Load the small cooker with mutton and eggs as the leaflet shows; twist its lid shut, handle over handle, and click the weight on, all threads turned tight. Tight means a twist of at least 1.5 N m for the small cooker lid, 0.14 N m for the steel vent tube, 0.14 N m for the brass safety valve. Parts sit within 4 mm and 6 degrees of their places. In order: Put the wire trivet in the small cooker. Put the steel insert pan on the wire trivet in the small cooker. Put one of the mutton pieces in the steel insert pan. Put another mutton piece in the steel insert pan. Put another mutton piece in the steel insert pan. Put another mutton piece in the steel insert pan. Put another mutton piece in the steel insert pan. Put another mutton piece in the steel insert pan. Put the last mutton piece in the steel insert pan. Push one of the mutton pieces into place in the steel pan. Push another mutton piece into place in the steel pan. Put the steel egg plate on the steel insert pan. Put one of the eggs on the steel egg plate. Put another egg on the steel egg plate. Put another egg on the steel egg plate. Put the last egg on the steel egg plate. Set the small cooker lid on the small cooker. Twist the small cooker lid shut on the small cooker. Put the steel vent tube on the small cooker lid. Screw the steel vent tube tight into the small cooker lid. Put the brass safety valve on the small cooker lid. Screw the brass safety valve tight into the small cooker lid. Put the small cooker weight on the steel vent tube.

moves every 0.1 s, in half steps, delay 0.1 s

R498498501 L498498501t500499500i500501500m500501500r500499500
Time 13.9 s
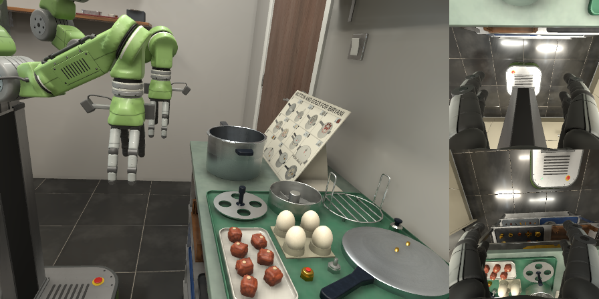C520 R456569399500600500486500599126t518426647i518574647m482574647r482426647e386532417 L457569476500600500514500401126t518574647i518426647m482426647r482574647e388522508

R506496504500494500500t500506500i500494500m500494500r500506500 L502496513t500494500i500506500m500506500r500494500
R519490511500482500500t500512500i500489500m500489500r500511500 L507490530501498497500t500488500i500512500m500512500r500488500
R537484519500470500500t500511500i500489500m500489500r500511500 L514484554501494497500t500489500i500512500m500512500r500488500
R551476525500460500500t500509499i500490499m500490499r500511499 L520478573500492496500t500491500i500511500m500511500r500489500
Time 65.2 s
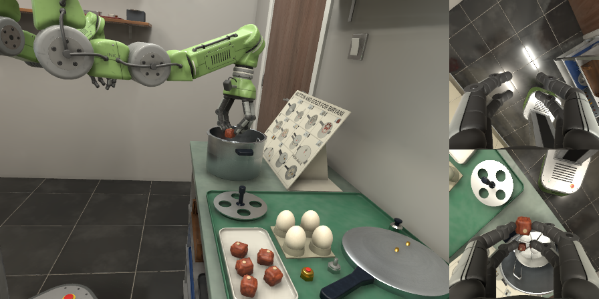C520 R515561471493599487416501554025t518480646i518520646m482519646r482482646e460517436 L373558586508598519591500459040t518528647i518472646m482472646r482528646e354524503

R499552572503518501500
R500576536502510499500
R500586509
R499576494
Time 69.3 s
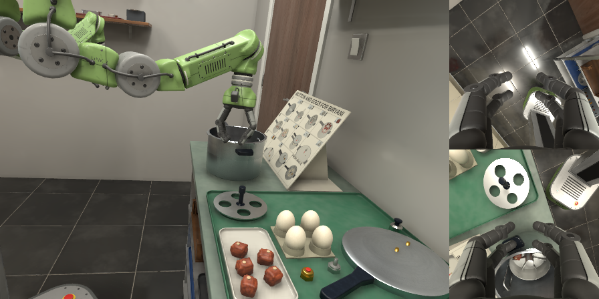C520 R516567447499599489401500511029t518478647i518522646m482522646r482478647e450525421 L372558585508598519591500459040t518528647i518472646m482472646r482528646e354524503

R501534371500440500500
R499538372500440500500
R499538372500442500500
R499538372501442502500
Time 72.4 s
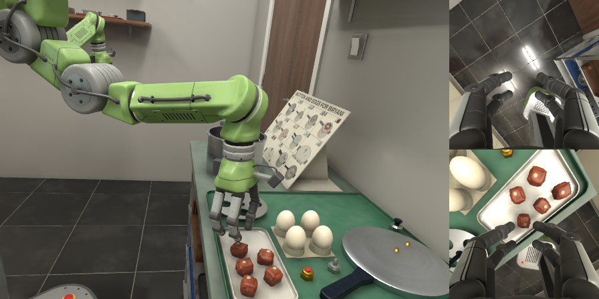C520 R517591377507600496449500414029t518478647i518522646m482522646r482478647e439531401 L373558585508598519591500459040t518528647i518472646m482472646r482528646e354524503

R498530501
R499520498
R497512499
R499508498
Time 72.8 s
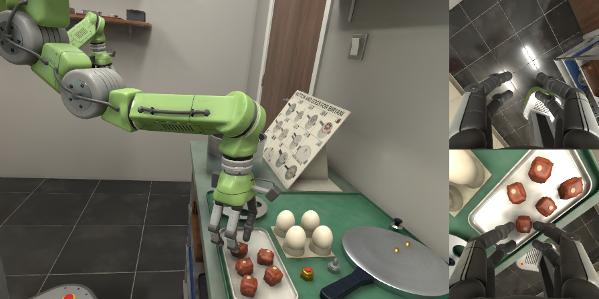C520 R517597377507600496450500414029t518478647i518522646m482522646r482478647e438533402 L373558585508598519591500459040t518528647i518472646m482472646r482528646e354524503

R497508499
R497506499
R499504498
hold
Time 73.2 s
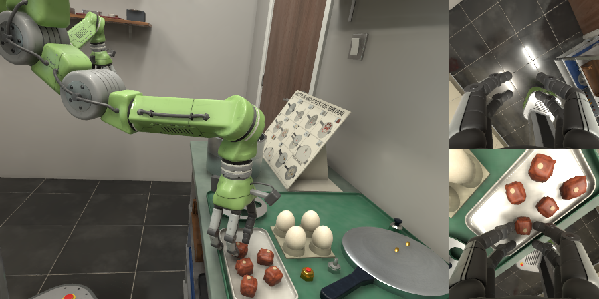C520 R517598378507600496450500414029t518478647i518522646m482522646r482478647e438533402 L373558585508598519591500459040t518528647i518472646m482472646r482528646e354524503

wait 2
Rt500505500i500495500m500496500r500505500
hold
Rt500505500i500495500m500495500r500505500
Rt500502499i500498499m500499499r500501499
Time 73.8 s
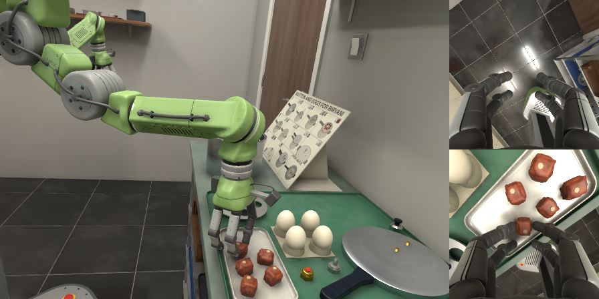C520 R517598377507600496450500414025t518480647i518521647m482519647r482481647e438533401 L373558585508598519591500459040t518528647i518472646m482472646r482528646e354524503

hold
hold
Rr500499500
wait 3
R498496501
hold
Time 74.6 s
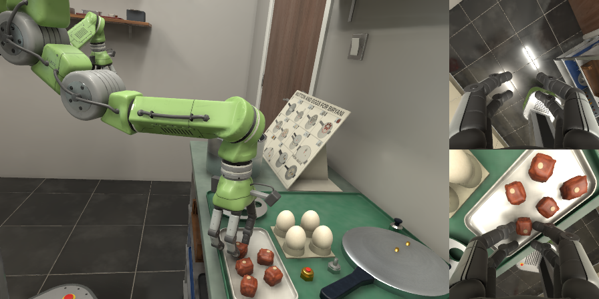C520 R517598378507600496450500414025t518480647i518521647m482519646r482482646e438533402 L373558585508598519591500459040t518528647i518472646m482472646r482528646e354524503

R499494498
hold
R499492498
R497488499
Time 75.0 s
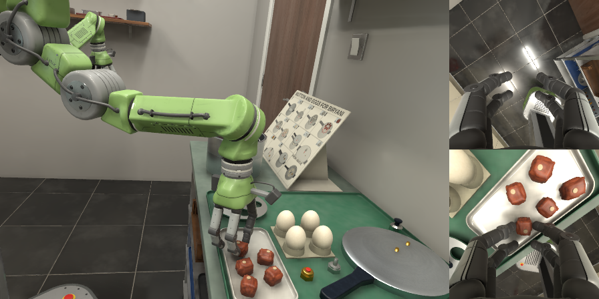C520 R517597377507600496450500414025t518480647i518521647m482519646r482482646e438533402 L373558585508598519591500459040t518528647i518472646m482472646r482528646e354524503

R498480501
R497464504
R499448512500498500500
R502440539500490500500
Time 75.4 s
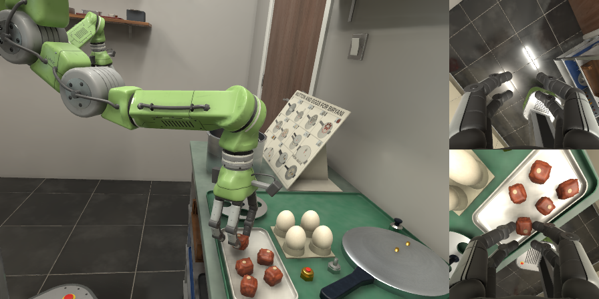C520 R517591379507600496450500413025t518480647i518521647m482519646r482482646e438531402 L373558585508598519591500459040t518528647i518472646m482472646r482528646e354524503

R504440570500482500500
R507446597500476500500
R508454611499472498500
R507458618501470497500
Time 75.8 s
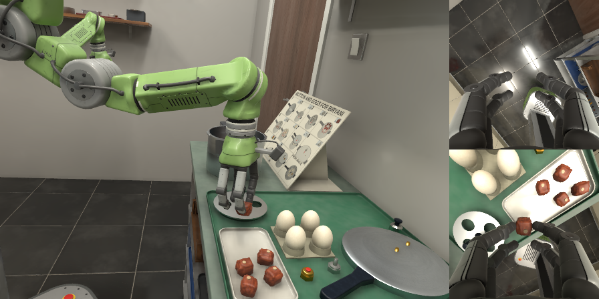C520 R518580396508600496464499407025t518480647i518521647m482519646r482482646e437528405 L373558585508598519591500459040t518528647i518472646m482472646r482528646e354524503

R507460618502470499500e510494520
R509460617502472499500e518492522
R509458619501470497500e524488524
R509456619501470497500
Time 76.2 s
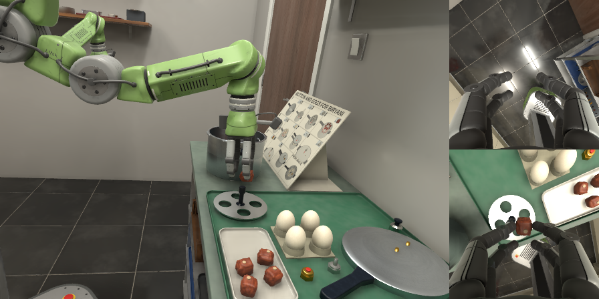C520 R520571421511599497484499401025t518480647i518521647m482519646r482482646e440525410 L373558585508598519591500459040t518528647i518472646m482472646r482528646e354524503

R509460617502470499500
R509462619502472499500
R509466619504470498500
R509472622504470498500
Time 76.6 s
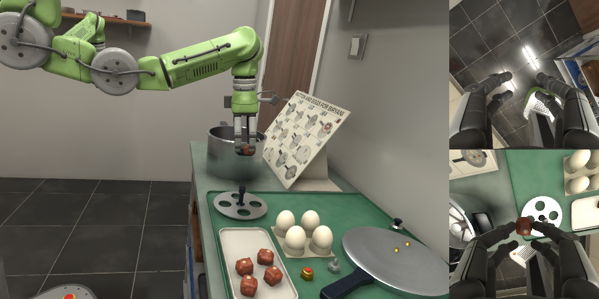C520 R523564446512599500505499400025t518480647i518521647m482519646r482482646e446521417 L373558585508598519591500459040t518528647i518472646m482472646r482528646e354524503

R509480622503470496500
R509486622503472496500
R509494622503472496500
R509498623503470496500
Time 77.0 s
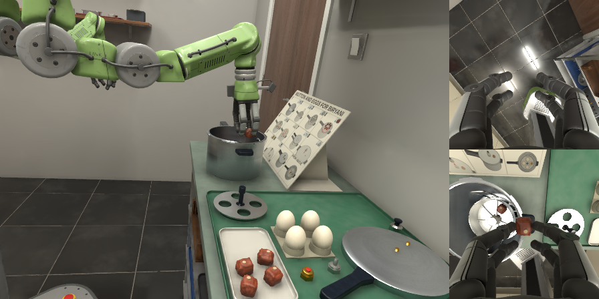C520 R525561471513599503525499403025t518480647i518521647m482519646r482482646e454518428 L373558585508598519591500459040t518528647i518472646m482472646r482528646e354524503

R509504619504470498500
R508528595504476498500
R506556564504484498500
R502578530
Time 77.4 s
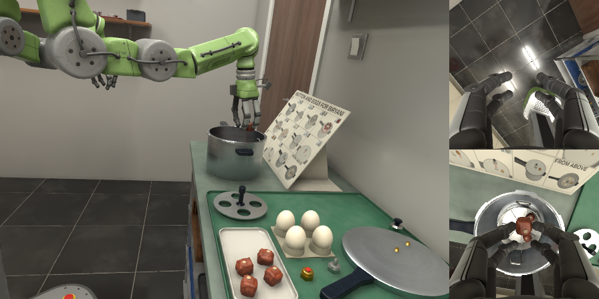C520 R526567491513599505541500409025t518480647i518521647m482519646r482482646e460517439 L373558586508598519591500459040t518528647i518472646m482472646r482528646e354524502

R502582508
R500574496
R499556494
R500530496
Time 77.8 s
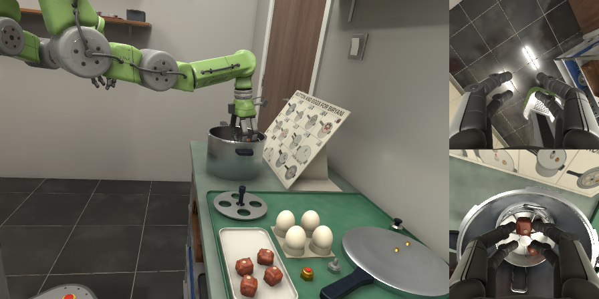C520 R526581493513599506542500409025t518480647i518521647m482519646r482482646e459523439 L372558585508598519591500459040t518528647i518472646m482472646r482528646e354524502

hold
hold
hold
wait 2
R500498496
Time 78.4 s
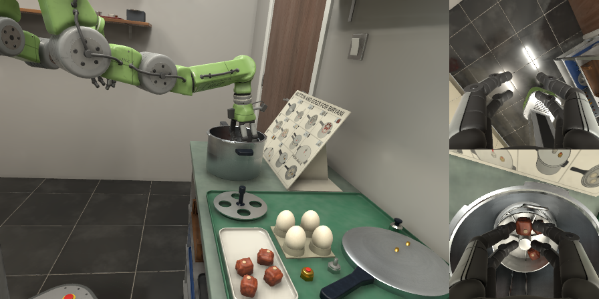C520 R526583493513599507542500409025t518480647i518521647m482519646r482482646e459524439 L372558586508598519591500459040t518528647i518472646m482472646r482528646e354524503

hold
hold
hold
R499510498
R496522497
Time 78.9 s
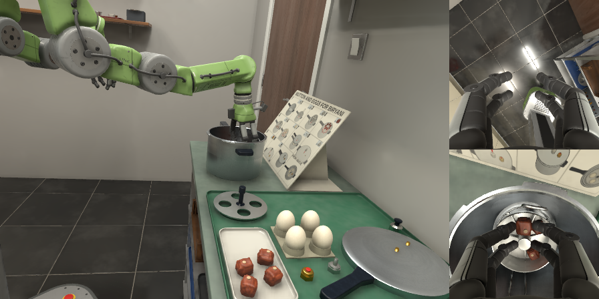C520 R527583493513599507542500409025t518480647i518521647m482519646r482482646e459524439 L372558586508598519591500459040t518528647i518472646m482472646r482528646e354524503

R496532497497500499500
R499532498
R499530498
R499526498502500499500
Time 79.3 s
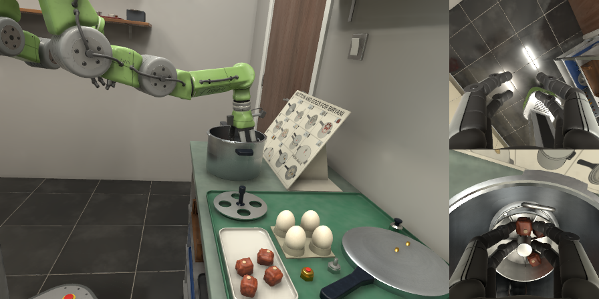C520 R526590493513599505542499409025t518480647i518521647m482519646r482481646e459526439 L372558586508598519591500459040t518528647i518472646m482472646r482528646e354524503

R497520499
R497512499t500501500r500501500
Rt500501500i500499500
Rt500499500i500501500m500499500r500499500
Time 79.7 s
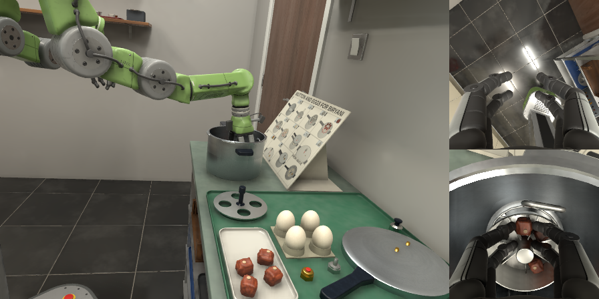C520 R526593493514599506542500409026t518480647i518521647m482520646r482481646e459527439 L372558585508598519591500459040t518528647i518472646m482472646r482528646e354524503

Rm500499500
Rm500499500
R498498496
Rm500499500
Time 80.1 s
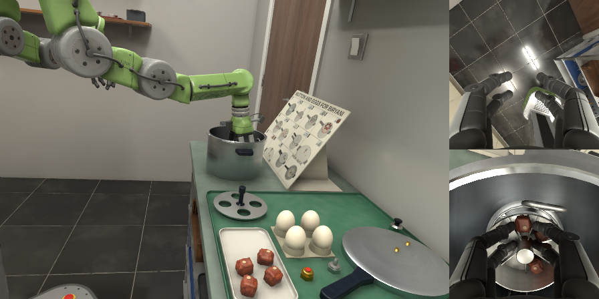C520 R526593493514599506542500409027t518479647i518522646m482520646r482480646e459527439 L372558586508598519591500459040t518528647i518472646m482472646r482528646e354524503

Rt500501500r500501500
R499494498
R499472498m500499499
R499446498
